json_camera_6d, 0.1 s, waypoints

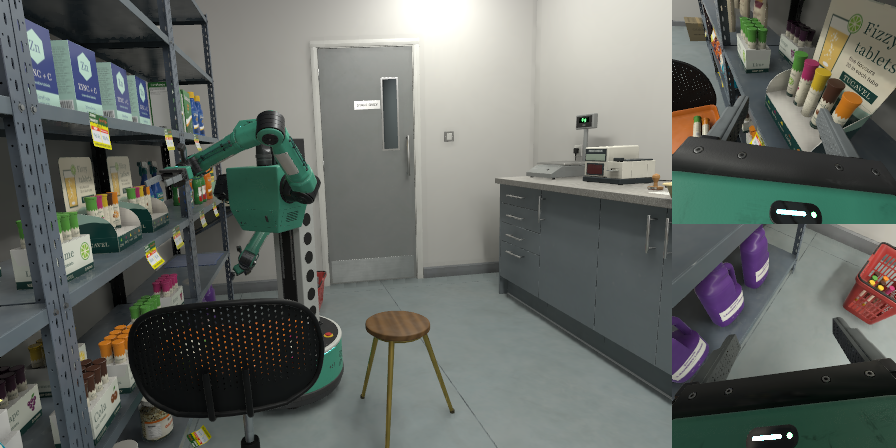R -522 271 2373, -31 45 84, 75 -42 51, 110. L -621 -143 1493, -36 41 -84, -92 -2 39, 80. Base. Camera 1170, -5 -98 -17
{"right": {"position": [-0.522, 0.271, 2.373], "rotation": [-0.580, -0.789, 0.205, 0.752, -0.421, 0.507], "gripper": 0.110}, "left": {"position": [-0.621, -0.143, 1.493], "rotation": [-0.147, -0.911, -0.386, -0.921, -0.016, 0.390], "gripper": 0.080}, "base": [0.000, 0.000, 0.000]}

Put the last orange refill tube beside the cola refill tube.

{"right": {"position": [-0.522, 0.271, 2.373], "rotation": [-0.582, -0.788, 0.201, 0.747, -0.421, 0.514], "gripper": 0.110}, "left": {"position": [-0.591, -0.149, 1.494], "rotation": [-0.145, -0.912, -0.384, -0.924, -0.014, 0.383], "gripper": 0.087}, "base": [0.000, 0.000, 0.000]}
